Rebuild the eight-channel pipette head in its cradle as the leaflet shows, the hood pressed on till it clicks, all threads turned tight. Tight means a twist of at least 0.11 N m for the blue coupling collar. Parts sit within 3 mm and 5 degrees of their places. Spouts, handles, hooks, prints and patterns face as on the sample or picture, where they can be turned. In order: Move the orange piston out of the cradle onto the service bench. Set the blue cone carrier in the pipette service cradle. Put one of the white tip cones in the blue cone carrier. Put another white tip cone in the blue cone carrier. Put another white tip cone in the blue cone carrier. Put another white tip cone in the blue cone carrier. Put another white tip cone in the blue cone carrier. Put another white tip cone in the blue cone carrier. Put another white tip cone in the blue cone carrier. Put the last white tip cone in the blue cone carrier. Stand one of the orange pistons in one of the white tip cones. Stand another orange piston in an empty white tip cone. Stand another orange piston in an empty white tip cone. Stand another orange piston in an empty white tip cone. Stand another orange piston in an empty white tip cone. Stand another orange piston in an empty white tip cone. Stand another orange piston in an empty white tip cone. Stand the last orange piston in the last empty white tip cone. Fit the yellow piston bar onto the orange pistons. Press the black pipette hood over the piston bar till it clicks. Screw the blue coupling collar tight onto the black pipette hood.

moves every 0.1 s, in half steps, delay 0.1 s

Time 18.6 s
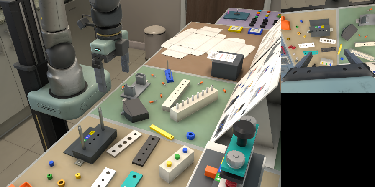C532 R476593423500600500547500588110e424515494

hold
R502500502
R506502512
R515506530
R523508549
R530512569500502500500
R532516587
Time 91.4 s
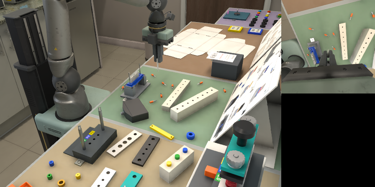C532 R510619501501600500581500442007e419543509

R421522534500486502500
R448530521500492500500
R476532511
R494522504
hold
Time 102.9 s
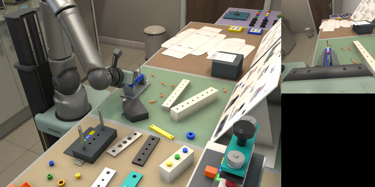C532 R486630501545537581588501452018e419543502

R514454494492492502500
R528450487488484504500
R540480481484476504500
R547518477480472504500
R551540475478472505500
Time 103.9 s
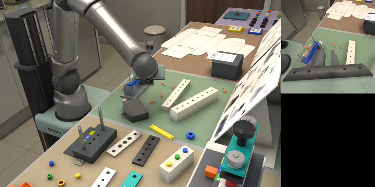C532 R505632491509563577599498489018e438548492

R530562483488484502500
R514550494494494500500
R502528498
hold
R500500500500500500500
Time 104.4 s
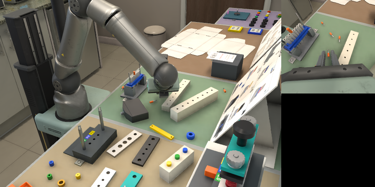C532 R512646488498571571600500503018e450553486

hold
hold
R500508500
R500520498
R500520498
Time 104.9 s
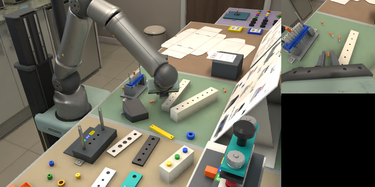C532 R512647487498571571600500503018e450554486

R500512500
R500506500
hold
R500500500500498500482
hold
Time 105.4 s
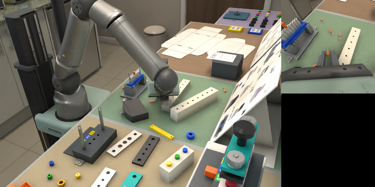C532 R512650487498571571600500503018e452554485

hold
hold
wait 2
R498480500498502500500
R496458502494502500500
R492442506482504502500
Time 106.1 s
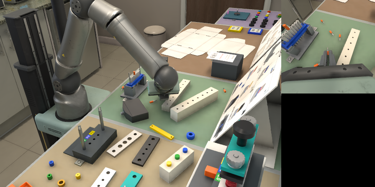C532 R512647487498572570600500503006e451554486

R488438510472508507500
R482448514466510509500
R482464514464510509500
R482474514464508509500
R482480512464508509500
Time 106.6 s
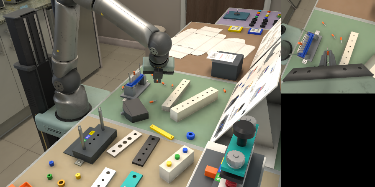C532 R508633491497588547600506494006e436546498

R482484510464510507500
R480486512464510507500
R480488512462510509500
R482488512462510509500
R482488512464510509500
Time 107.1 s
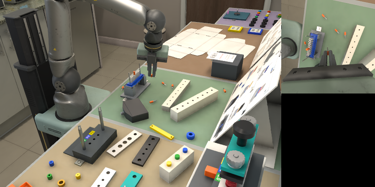C532 R503629494493599514598510482006e424544506

R480490512464510509500
R480492512464510509500
R480492512464510509500
R480490510464510509500
R480490512462510507500
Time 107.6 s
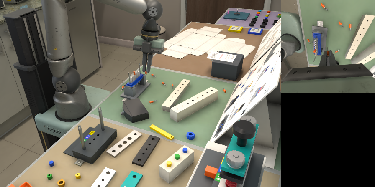C532 R497627497485597481595509469006e420543509

R480490512462510507500
R480490512464510509500
R480490512464510509500
R480490514464510509500
R478492515464510509500
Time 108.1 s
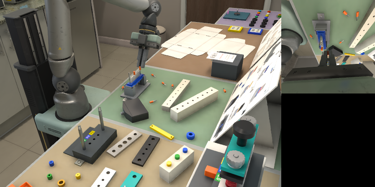C532 R492624501475583451591503459006e423543511

R480494514464510509500
R484500512472508507500
R490506508480506504500
R494512504
R498514500498500502500
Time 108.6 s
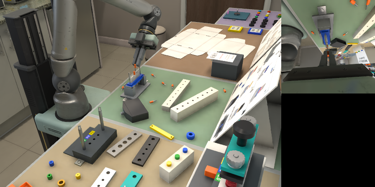C532 R488624504466566433588496452006e431545512

hold
hold
hold
R500504502
R500508502
R500510500
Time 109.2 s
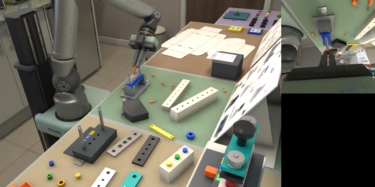C532 R487625504466566433588497452006e433545512

R500510500
R500506500
hold
hold
R500506498506500496500
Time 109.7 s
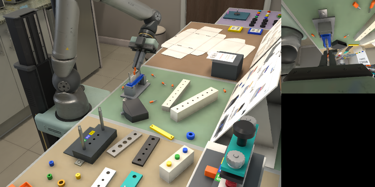C532 R487627504466566433588497452006e434545512

R500512498510500494500
R498516498508500496500
R500518500
R500512500
hold
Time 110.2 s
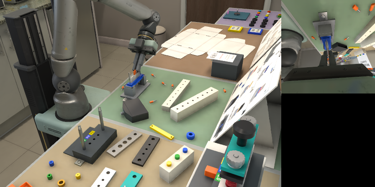C532 R487630504468570436588496452006e432545512

hold
R500500500
hold
hold
hold
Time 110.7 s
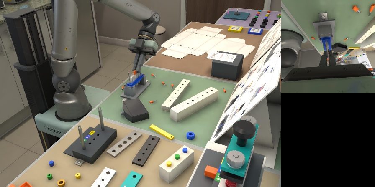C532 R487630504468570437588496452006e432545512

R500500500500500500512
hold
hold
hold
R500494500
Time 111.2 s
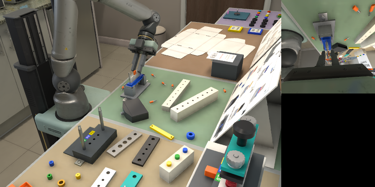C532 R487630504468570437588496452018e432545512

R502478500
R516464500500496500500
R544454501500488500500
R572464504500480502500
R592500506500476502500
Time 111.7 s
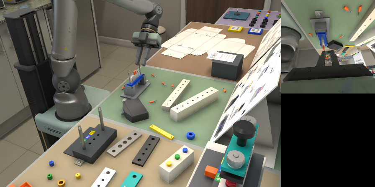C532 R494622504472571435591497458018e432545512

R600536506500474502500
R596556504500474504500
R586566506502476502500
R574578504502478500500
R556578505500482500500
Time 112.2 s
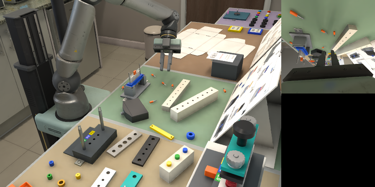C532 R519634505485571431598500479018e452551513

R532566503
R510544502500496500500
R502520500
hold
hold
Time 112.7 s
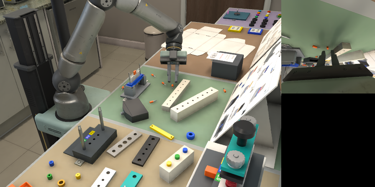C532 R525646506490570430599500486018e462556514

R500512500
R500522500
R500520500
R500510500
R500504500
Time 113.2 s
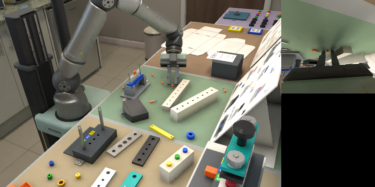C532 R525649506490570430599500486018e464557514

hold
R500500500500500500482
hold
hold
hold
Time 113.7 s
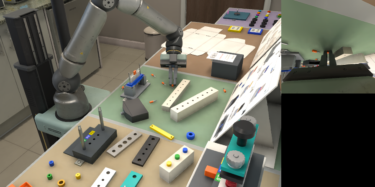C532 R525650506490570430599500486006e464558514

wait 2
R498480500502500500500
R496458500506502498500
R484440496516504494500
R474432495526504491500
R468440493532506489500
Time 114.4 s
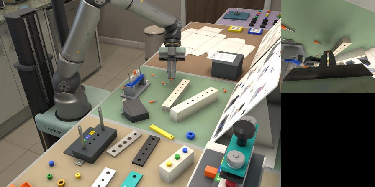C532 R524642506490575434599499484006e457554513

R468456493536506489500
R468468493536506489500
R466474495536506487500
R468480495536508489500
R468480495536508489500
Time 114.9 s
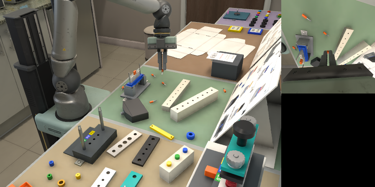C532 R514629504498594465597494477006e433545509

R468484495536506487500
R466484495536506487500
R468486495536506489500
R470486495536506489500
R468486495536506489500
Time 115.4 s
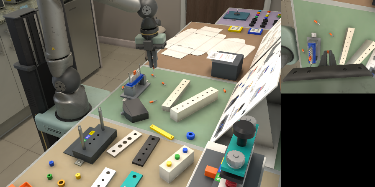C532 R505625502508600499595492469006e414543511

R468488495536506489500
R468488495536506489500
R468488495536506489500
R468488493536506487500
R468490493536506487500
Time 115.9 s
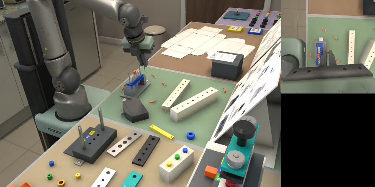C532 R496621501520593531592494461006e403544513

R468492493536506489500
R470494493536506489500
R468498493536506489500
R468504493534506489500
R478518495526504491500
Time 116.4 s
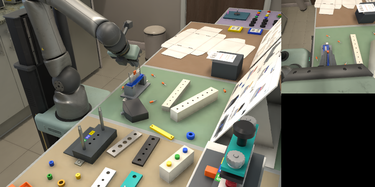C532 R487620499532574559589498454006e399544513

R486526496516502496500
R492524498508502498500
R496518498
R500510500
hold
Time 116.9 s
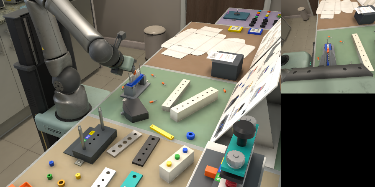C532 R484625498537566566587500452006e402544511

hold
hold
R500502500498500498500
R500506500
R500510500498500498500
R500512500
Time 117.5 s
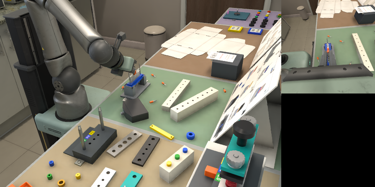C532 R484626498537566565587498452006e402544511

hold
hold
hold
R500508500494500504500
R500514502488500506500
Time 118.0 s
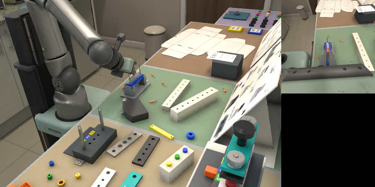C532 R484627498538566565587498452006e402544511

R502514502
R500514500
R500510500
hold
hold
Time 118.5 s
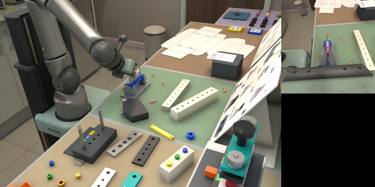C532 R484630498536570561587498452006e402544511

R500500500500500500500
hold
hold
hold
R500500500500500500512
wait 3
